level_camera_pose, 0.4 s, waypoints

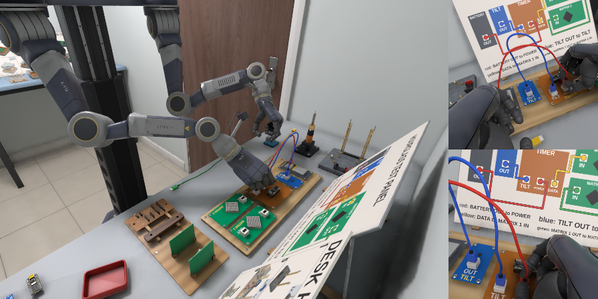R 128 454 550, 44 86 26, 62 -8 -78, 0, tips 17 36 106, 19 54 108, 6 45 63, -10 43 56, -22 42 51. L 138 397 710, -26 92 -29, -73 0 68, 10, tips 18 -29 107, 18 -65 108, 6 -43 74, -10 -41 66, -21 -39 60. Base. Camera 491, 1 53 85, 100 -1 0
R532613388544586526562492422000t500500500i500500500m500500500r500500500l500500500 L535599427474592471427500568010t500500500i500500500m500500500r500500500l500500500 B500500500

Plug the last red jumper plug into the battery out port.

R532617388543587526562493422000t502519488i504481486m500499501
